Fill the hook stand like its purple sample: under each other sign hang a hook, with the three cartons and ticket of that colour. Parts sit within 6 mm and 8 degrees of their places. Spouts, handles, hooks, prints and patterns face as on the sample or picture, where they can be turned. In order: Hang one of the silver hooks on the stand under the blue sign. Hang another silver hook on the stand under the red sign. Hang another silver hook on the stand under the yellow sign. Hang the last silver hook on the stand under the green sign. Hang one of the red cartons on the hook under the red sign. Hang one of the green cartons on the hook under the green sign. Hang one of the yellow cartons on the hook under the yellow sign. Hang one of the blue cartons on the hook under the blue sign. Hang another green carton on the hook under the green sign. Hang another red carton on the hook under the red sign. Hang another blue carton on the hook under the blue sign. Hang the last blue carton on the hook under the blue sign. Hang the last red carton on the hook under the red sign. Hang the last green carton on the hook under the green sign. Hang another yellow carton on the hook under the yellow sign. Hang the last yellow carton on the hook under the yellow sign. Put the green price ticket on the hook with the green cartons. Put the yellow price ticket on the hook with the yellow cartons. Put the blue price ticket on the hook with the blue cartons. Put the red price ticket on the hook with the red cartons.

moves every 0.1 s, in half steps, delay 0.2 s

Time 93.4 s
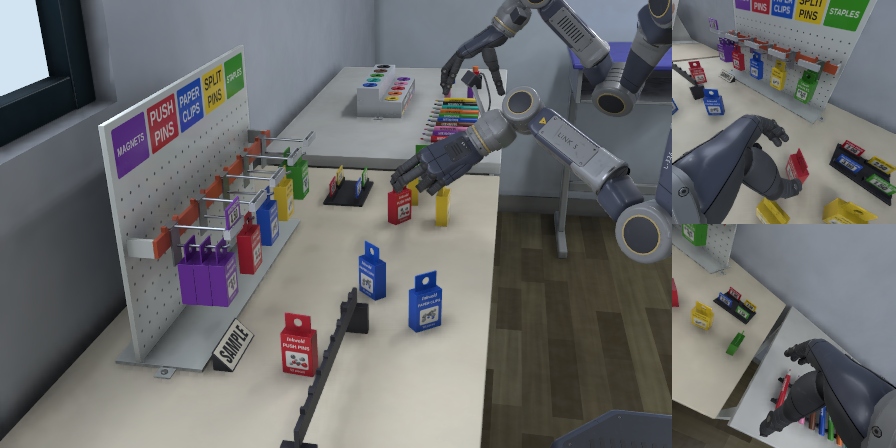C523 R571602659500600500402500521096t515488623i521606624m504606625r487607622l472604602e651604661 L530627583453571553575500566059t515491625i524417626m507417625r490460566l479461559e619623516

L487536515t500496500i500505500m500505500
L491526511i500505500m500505500
L496514505t500496500i500505500m500505500
Lt500496500i500505500m500505500
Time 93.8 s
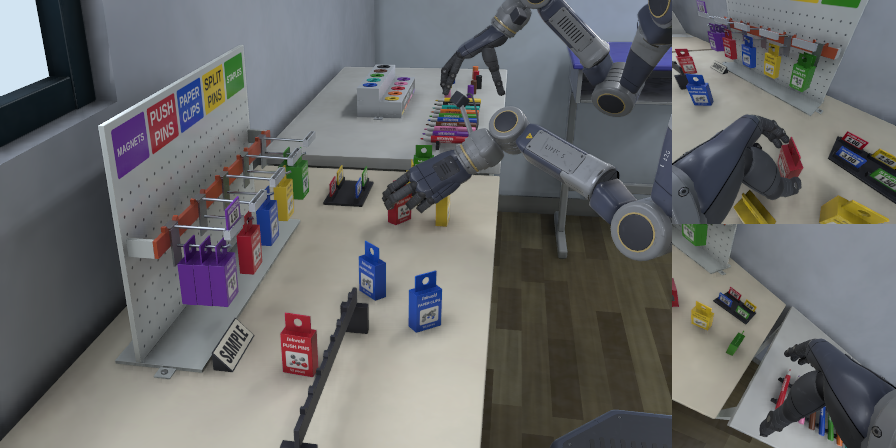C523 R571602659500600500402500521096t515488623i521606624m504606625r487607622l472604602e651604661 L527635587453571553575500566051t515487625i524421626m507421625r490460566l479461559e617622518

Lt500496500i500505500m500505500
Lt500496500i500505500m500505500
Lt500495500i500506500m500505500
Lt500499500i500501500m500501500
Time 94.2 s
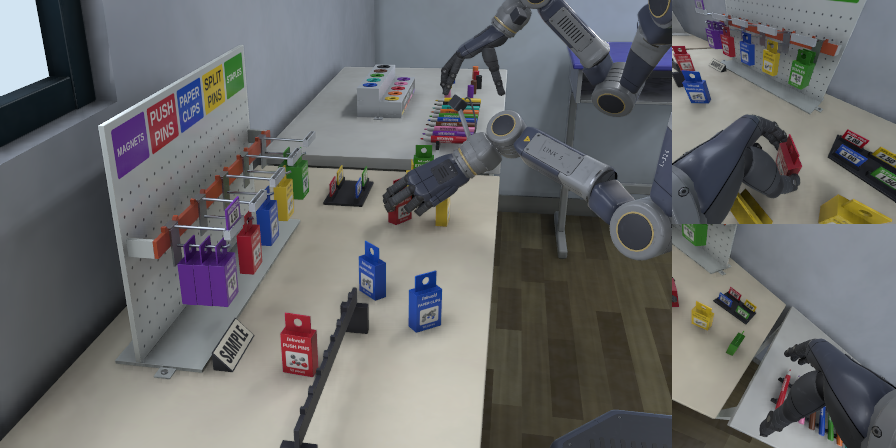C523 R571601659500600500402500521096t515488623i521606624m504606625r487607622l472604602e651604661 L527636587453571553575500566041t515484625i524427626m507427625r490460566l479461559e617622518

L501496498t500494499i500502499m500501499r500500499
L500486497t500491499i499503499m500503499r500500497l500500497
L497472492
L482462474500496500500t501492499i500505499m499505499r500500497
L467458459500490500500r500500497l501499498
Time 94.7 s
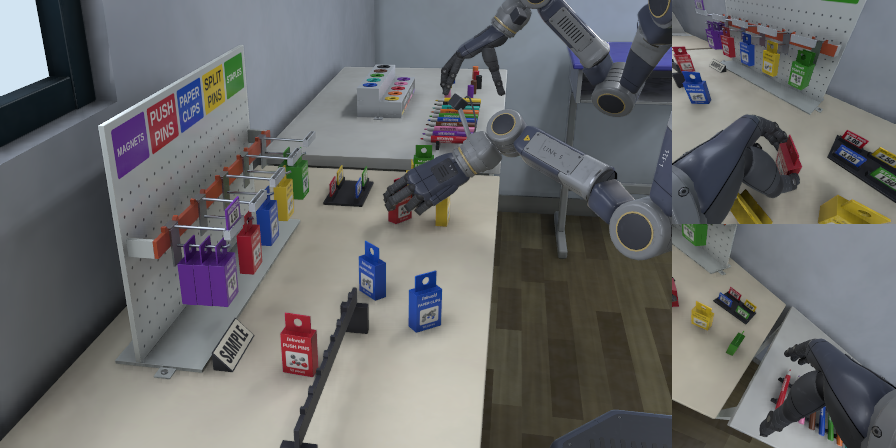C523 R571602659500600500402500521096t515488623i521606624m504606625r487607622l472604602e651604661 L527634587453571553575500566039t515482625i524428625m507428625r490460564l479461558e617622518

L453462438500486500500l501499498
L445466426500482500500m500504499r500500497l500499498
L442470417500480500500
L444474415500480500500r500499498l500500498
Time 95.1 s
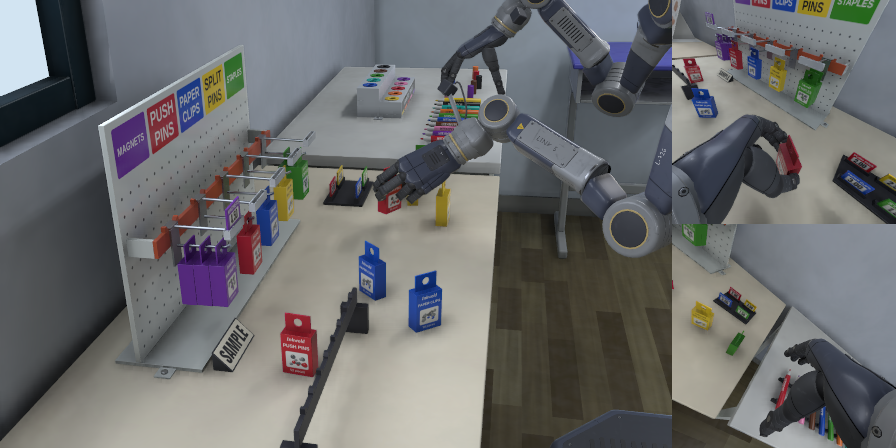C523 R571602659500600500402500521096t515488623i521606624m504606625r487607622l472604602e651604661 L518626577449571549570500572039t515483625i524429625m506428625r490460561l479460555e613621519

L446478412500480500500
L448480410502480501500
L450482407499480502500r500499499l500499499e474492488
L453482407499480502500
